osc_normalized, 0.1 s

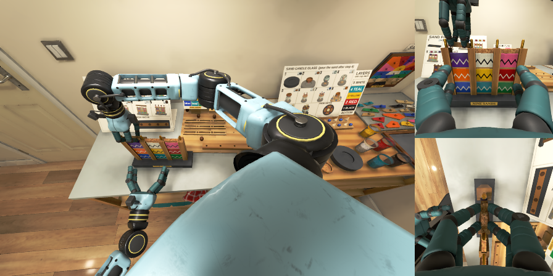R 528 -90 213, 5 6 -100, 66 -75 -1, 6, tips 18 -10 130, 19 12 131, -19 12 130, -19 -11 130. L 398 -54 149, 65 -75 9, -75 -66 0, 110, tips 19 63 131, 19 -63 131, -19 -63 131, -19 63 131. Base. Head -49 55. Camera 101 -54 658, 37 -43 -82, -75 -66 0

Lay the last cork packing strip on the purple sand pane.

[0.004, 0.003, -0.025, -0.038, 0.041, 0.001, 1.00, 0.000, 0.000, 0.000, 0.000, 0.000, 0.000, 0.000, 0.000, 0.000, 0.000, 0.000, 0.000, 0.000, 0.000, 0.000, 0.000, 0.000, 0.000, -0.96, 0.000, 0.000, 0.000, 0.000, 0.000, 0.000, 0.000, 0.000, 0.000, 0.000, 0.000, 0.000, 0.000, 0.000, 0.000, 0.000, 0.000]
